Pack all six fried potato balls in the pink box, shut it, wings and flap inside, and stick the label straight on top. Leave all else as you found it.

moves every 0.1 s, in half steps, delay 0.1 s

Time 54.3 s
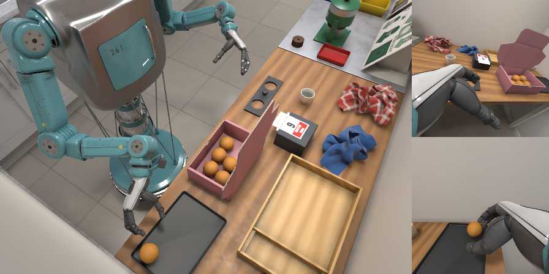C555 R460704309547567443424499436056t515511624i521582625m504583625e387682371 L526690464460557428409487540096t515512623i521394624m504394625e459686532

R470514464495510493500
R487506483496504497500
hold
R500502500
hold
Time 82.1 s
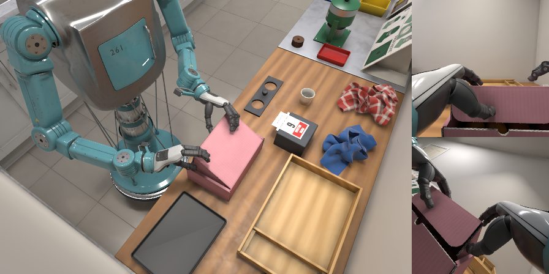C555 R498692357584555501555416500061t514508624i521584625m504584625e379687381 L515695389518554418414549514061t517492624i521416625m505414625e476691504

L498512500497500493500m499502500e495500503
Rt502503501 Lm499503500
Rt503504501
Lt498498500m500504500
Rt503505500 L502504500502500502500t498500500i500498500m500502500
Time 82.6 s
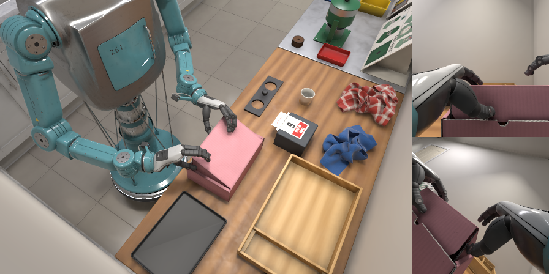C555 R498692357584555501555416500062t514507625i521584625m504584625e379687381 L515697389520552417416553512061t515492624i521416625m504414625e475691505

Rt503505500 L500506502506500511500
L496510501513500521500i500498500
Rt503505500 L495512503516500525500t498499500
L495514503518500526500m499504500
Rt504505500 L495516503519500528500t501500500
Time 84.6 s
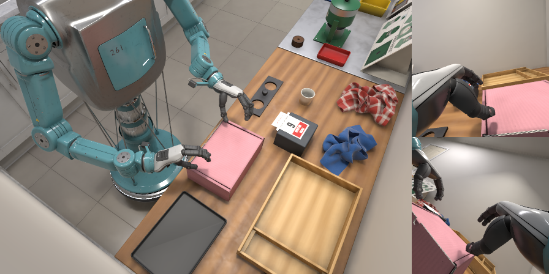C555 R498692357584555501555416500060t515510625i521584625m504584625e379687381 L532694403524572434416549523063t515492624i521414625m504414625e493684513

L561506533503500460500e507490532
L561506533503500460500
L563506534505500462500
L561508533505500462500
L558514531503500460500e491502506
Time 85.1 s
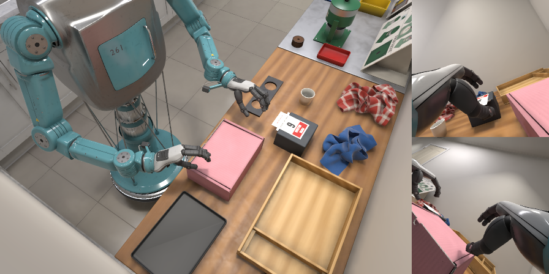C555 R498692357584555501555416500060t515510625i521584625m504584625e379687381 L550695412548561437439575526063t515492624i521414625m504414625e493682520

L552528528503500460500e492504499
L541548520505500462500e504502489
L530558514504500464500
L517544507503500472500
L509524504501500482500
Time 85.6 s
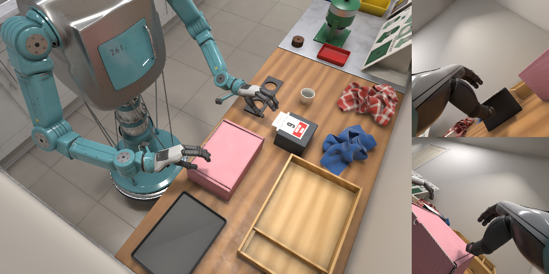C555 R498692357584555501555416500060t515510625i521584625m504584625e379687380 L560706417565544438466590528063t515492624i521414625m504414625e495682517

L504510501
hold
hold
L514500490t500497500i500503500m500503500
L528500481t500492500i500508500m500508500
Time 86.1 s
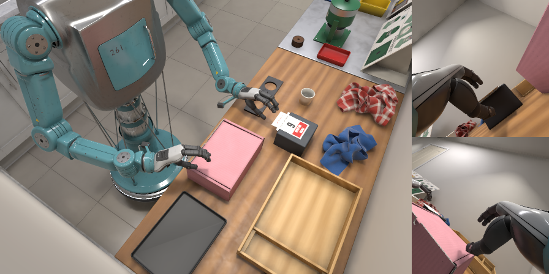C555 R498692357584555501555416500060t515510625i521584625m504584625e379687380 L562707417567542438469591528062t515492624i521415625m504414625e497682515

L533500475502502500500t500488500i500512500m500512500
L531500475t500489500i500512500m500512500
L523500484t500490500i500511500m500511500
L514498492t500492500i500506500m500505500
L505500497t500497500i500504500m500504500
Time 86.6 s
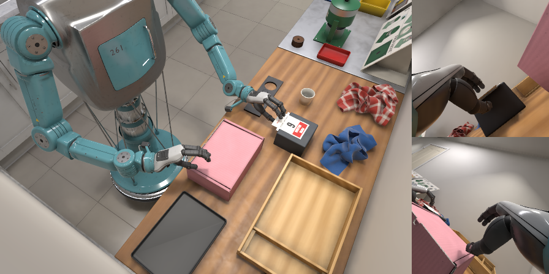C555 R498692357584555501555416500060t515510625i521584625m504584625e379687380 L569707412566543438469590529030t515476625i521431626m504431625e501680508

Lt500501500i500501500m500501500
Lt500495499i500505499m500504499
L500500500t500498500i500501500m500501500
Lt500496499i500503499m500501499
Lt500497500i500503500m500504500
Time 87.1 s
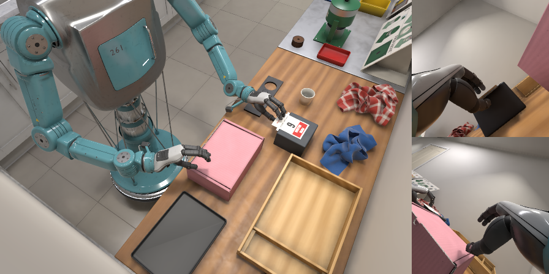C555 R498692357584555501555416500060t515510625i521584625m504584625e379687380 L569707412566543438469590529023t515473624i521435625m504433625e501680508

Lt500496500i500504500
Lm500504501
Lt500497500i500504500m500504500
Lt500497500i500504500m500505500
Lt500497500i500504500m500505500
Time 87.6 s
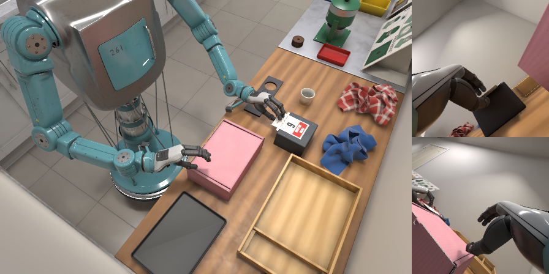C555 R498692357584555501555416500060t515510625i521584625m504584625e379687380 L569707412566543438469590529012t516468624i521441625m504440625e501680508

Lt499497500i500504500m500505500
Lt499496500i500504500m500505500
Lt500496500i500504500m500505500
Lt500496500i500505500m500505500
Lt500496500i500505500m500500499
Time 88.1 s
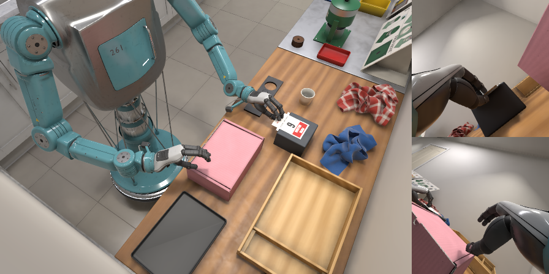C555 R498692357584555501555416500060t515510625i521584625m504584625e379687380 L569707412566543438469590529001t515463624i521447626m504447626e501680508

Lt500499500i500501500m500502499
Lt501495498i500503498m500503498
L502496500t501491497i499506497m500505498
L500474500t501487495i499509496m500506497
L500448500
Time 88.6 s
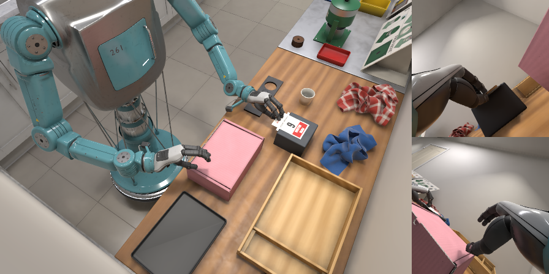C555 R498692357584555501555416500060t515510625i521584625m504584625e379687380 L569705411566543438469590529000t515461624i521448625m504448625e501680509

L498420500m501505498
L494402499t501491497
L480408488
L462428475e464522487
L447456466e461524477
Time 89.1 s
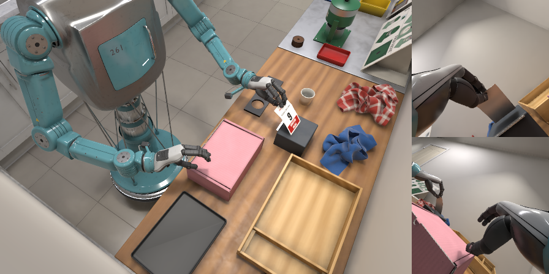C555 R498692357584555501555416500060t515510625i521584625m504584625e379687381 L565684409566543438468590529000t515460623i521449625m505449625e496683512

L440480461500498498500e466520472
L438496459e469518470
L436500458e467516470
L436502460500498500500e467514470
L436502460
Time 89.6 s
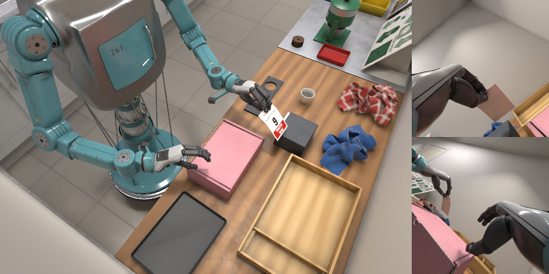C555 R498692357584555501555416500060t515510625i521584625m504584625e379687381 L547681398567543440468590529000t515460623i521449625m505449625e487687505

L438502459
L438502459e479506470
L436502458498500500500e499500473
L438502460e507498473
L438504460500498500500e493500468
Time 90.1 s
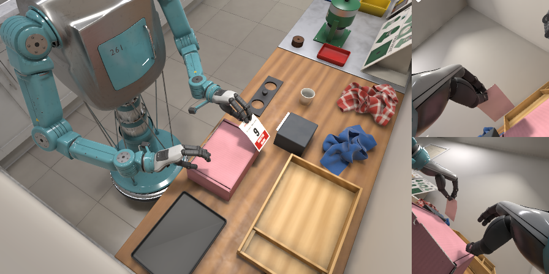C555 R498692357584555501555416500060t515510625i521584625m504584625e379687381 L532682388567542439468591528000t515460623i521449625m505449625e483689497

L438502460
L436500460
L440502461
L456502472
L475502483
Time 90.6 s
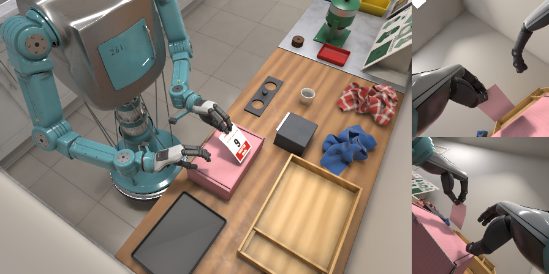C555 R498692357584555501555416500060t515510625i521584625m504584625e379687381 L517682378568542440468591528000t515460623i521449625m505449625e476689488

hold
hold
L500500500m500503499
hold
L500502500500498500500
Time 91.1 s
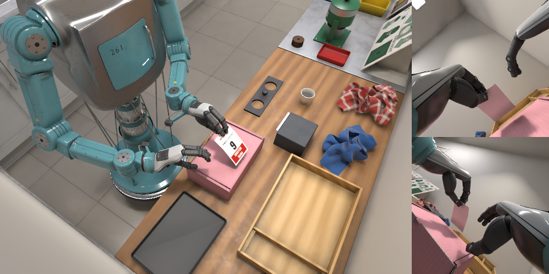C555 R498692357584555501555416500060t515510625i521584625m504584625e379687381 L515683378568542440468591528000t515460623i521449625m505449625e475689487

L498512502498496500500
L496524501498494500500
L494528501498494502500
L493528503
L493530507502498502500
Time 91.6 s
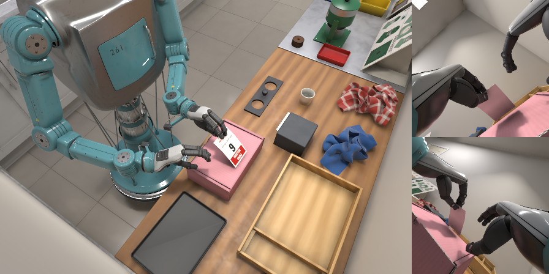C555 R498692357584555501555416500060t515510625i521584625m504584625e379687381 L514688378570542442466591525000t515460623i521449625m505449625e473689486

R508500503500500502500 L490532508504500503500
R544500516501492504500 L488534508503500507500
R584498529505484507500 L489534506505498509500
R607498535507482507500 L491534505508498512500
R609498536505482509500 L493532505508498514500
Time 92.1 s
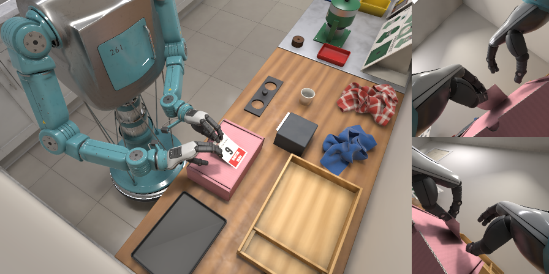C555 R513692362581558509558418503060t515510625i521584625m504584625e392684376 L512697380568549445461587529000t515460623i521449625m505449625e470690487

R605502537505482509500 L493522503506498511500
R594508533505484509500 L496512501
R561520523503488505500 L498506500502500502500
R523528510
R495526507500492500500
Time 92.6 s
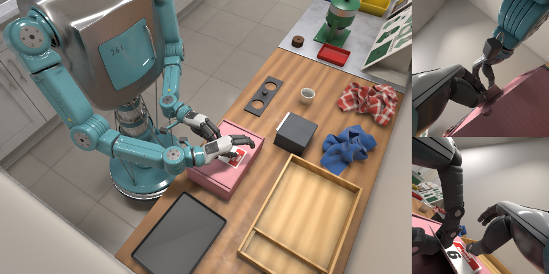C555 R532695369576561521561421508060t515510625i521584625m504584625e414679377 L511701381566554447456584531000t515460623i521449625m505449625e469690487

R484516511500484500500
R477510514500478502500
R473508517500474502500t501496500
R470506521500472500500t501494500
R470504519500474500500t501492500
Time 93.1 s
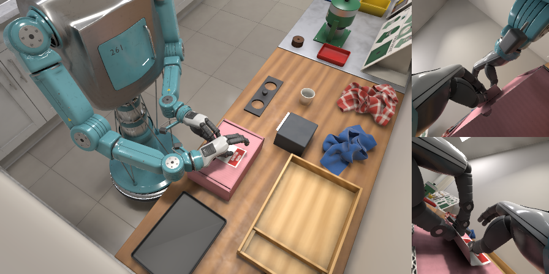C555 R525697375570561537558421521055t515514624i521584625m504584625e414678375 L511701381566554447456584531000t515460623i521449625m505449625e469690487

R479504513500480502500t501491500
R488504508500488502500t500491500 L500498500
R493506505t500490500
hold
Rt501490500
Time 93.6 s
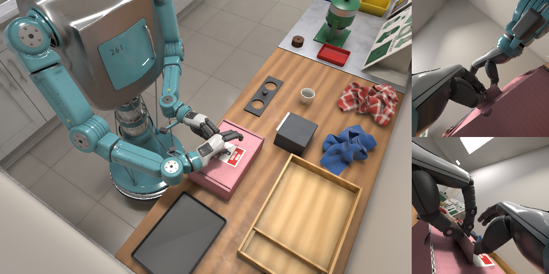C555 R523697376567561542556421525057t515513624i521584625m504584625e414677373 L511701381566554447456584531000t515460623i521449625m505449625e469690487

Rt501489500
Lt500492497i500505498m500502499
R500510500t501488499 Lt500497499i500502499m500501499
R500514498 L500500502t500501500i500499500m500499500
R500514500t501487499 L493498507t500502500i500499500m500499500
Rt501487500 L486496510t500502500i500498500m500498500
Rt500487500 L486494508t499501499i500497500m500497500
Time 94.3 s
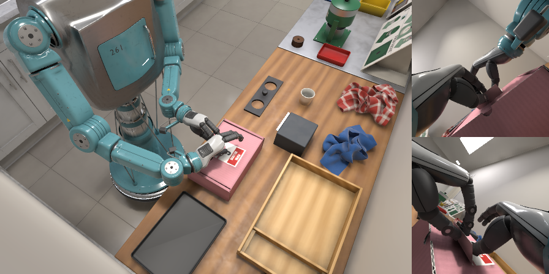C555 R523697376567561542556421525057t517512624i521584625m504584625e414677373 L509700382566554447456584531002t515465624i521447625m504448625e468691488

R498514502500500500500t498487500 L489496504t500503499i500493500m500492500
R500514502 L491496503t500506499i500491500m500490500
Rt496486499 L493496503t500505499
L493496503t500504500i500496501
R500514502t495485499 L493498505
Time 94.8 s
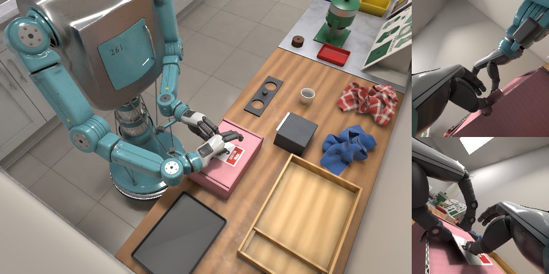C555 R523697376567561542556421525058t518512624i521584625m504584625e414677373 L509700382566553447456584531021t515473624i521438625m504437625e467691489

L491498505
Rt494485499 L491498505t500499499
L487496506t500498499
L482494511
Rt493485499 L477492512t500497499
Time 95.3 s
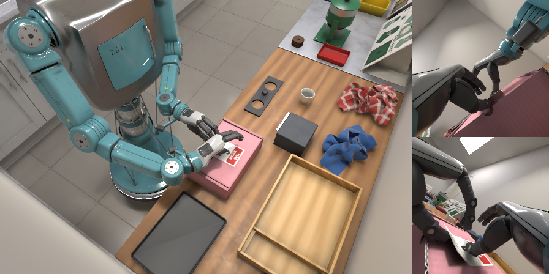C555 R523697376567561542556421525059t517511624i521584625m504584625e414677373 L506699384566553447456584531021t515473624i521437626m504437625e466691490

L484494509t500497500
Rt494486499 L493500503t500497501
Rt494486498
hold
Rt494487498
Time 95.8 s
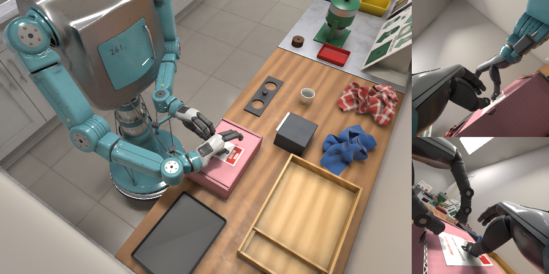C555 R523697376567561542556421525059t516511623i521584625m504584625e414677373 L504698385566554447456584531018t515470625i521437626m504437625e465691492

Rt494486499
Rt494488499
hold
Rt494490498 L503502496
hold
Rt494487498
Rt493485499
Rt494487499
R500512498500504500500 L499490508
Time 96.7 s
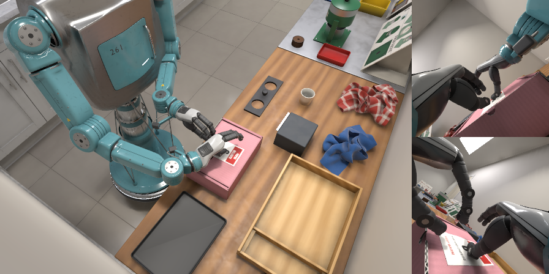C555 R523697377567561542556421525059t515511622i521584625m504584625e415677374 L504698385566554447456584531017t515470625i521437626m504437625e465691491

R500508498500510500500t494487499 L493474525500502502500
R495506503498512500500e473514503 L502456545499506504500
R484506509 L522438559499514506500e529500574
R473508514 L529438554499516506500e551496568
R469510517t499486499 L520456534499512504500
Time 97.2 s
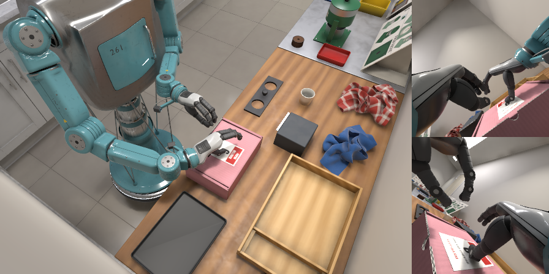C555 R521697378569561538558421522061t509508621i521584625m504584625e408680374 L507686396559556441455583534017t515470625i521437626m504437625e470692505

R468510519t501489499 L511480516500506502500
R468512519t502489499 L505492505
R471512517t504489499
R474512518t505489500
R481510515502498500500t505489500
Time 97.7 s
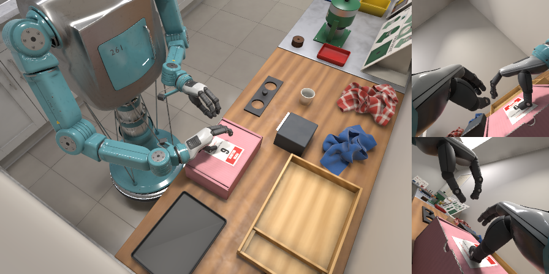C555 R514697382570561537558421522062t509508621i521584625m504584625e400683375 L508684398557556440455582535017t515470625i521437626m504437625e472691508

Rt506489500
Rt507489500
Rt508489499
Rt508489499
Rt507489499
hold
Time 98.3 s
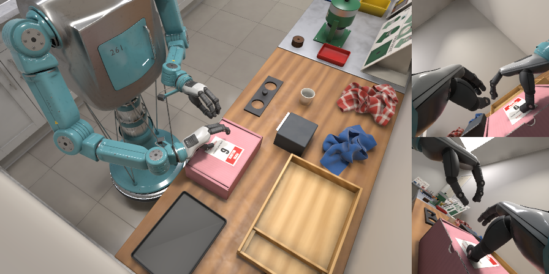C555 R513697383569561538557421523063t515506621i521584625m504584625e399683375 L508684398557556440456582535017t515470625i521437626m504437625e472691508

L500500502
hold
hold
hold
R492478490504506503500t503485499i500505500m500505500 L500490500t500505500i500495500m500495500
R486448475506514503500 L500480500t500511500i500489500m500489500
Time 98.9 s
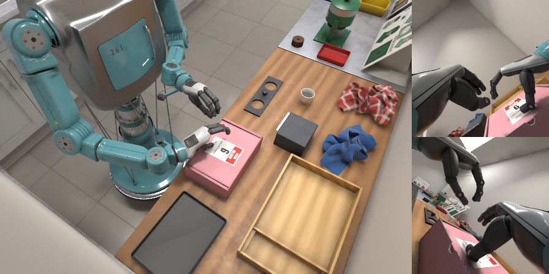C555 R513696383569561538558421522065t517505621i521584625m504585625e398683374 L508683398557556440455582535018t515470625i521437626m504437625e472691508

R480444454508522503500t500494500 L500474500t500515500i500484500m500485500
R474462439509528504500t497507503 L500474500t500517500i500483500m500483500
R473474432511532504500t497511504e449484467 L500474500t500516500i500484500m500484500
R474476430511532506500t497509503e450476461 L500476500
R473476432511532506500e453468455 L500482500
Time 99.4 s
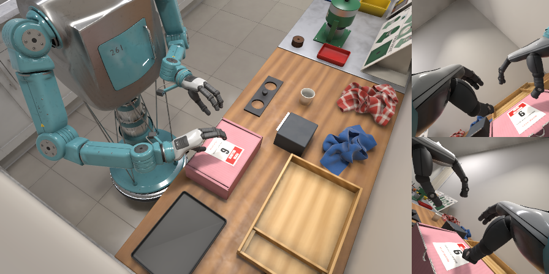C555 R507686368574562526564423502073t516501624i521589625m504589625e386679365 L508677398557556440455582535063t515492625i521414626m504414625e473691506

R473474434511532504500e458468462 L500490500
R475474435511530504500e469492492
R477474437511530504500e485520528
R482484452508524503500e494528535
R489492472504514503500e499518526
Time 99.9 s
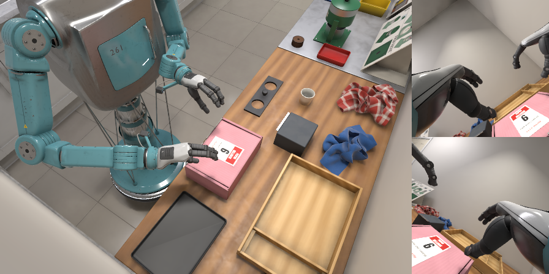C555 R500679351576563512564427477070t515504625i521589625m504589625e379678364 L508675398557556440455582535069t515495625i521411626m504411625e473691506

R496498487
hold
hold
hold
hold
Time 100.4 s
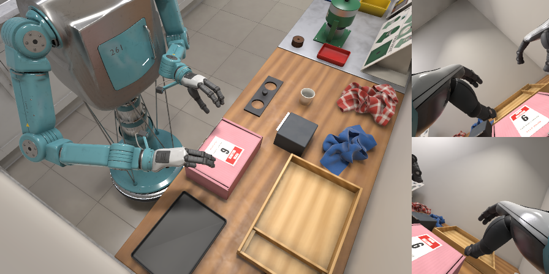C555 R499678348576564510564428474070t515504625i521589625m504589625e379679366 L508675398557556440455582535069t515495625i521411626m504411625e473691506

hold
hold
hold
hold
hold
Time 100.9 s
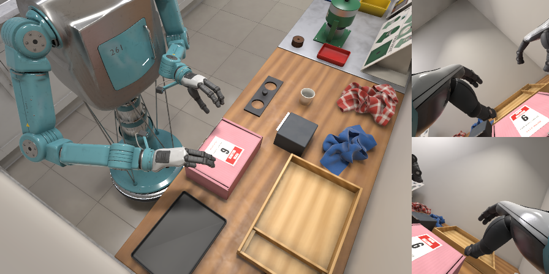C555 R499678348576564510564428474070t515504625i521589625m504589625e379679366 L508675398557556440455582535069t515495625i521411626m504411625e473691506

done
